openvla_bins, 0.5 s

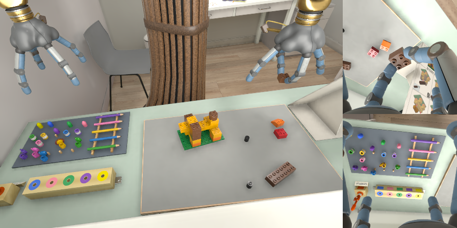R -408 -148 656, 9 70 71, 82 35 -45, 195, tips 0 -110 179, 109 0 179, 0 109 179, -109 0 179. L 402 -138 655, 9 70 70, -5 -70 71, 26, tips 0 22 178, 124 0 173, -2 -23 178, -124 0 173. Base. Camera 595, -9 -70 -71

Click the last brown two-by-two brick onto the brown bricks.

128 128 128 128 128 128 255 128 128 128 128 128 128 128 128 128 128 128 128 51 151 126 134 180 180 15 128 128 128 124 128 130 129 128 128 131 128 129 128 128 128
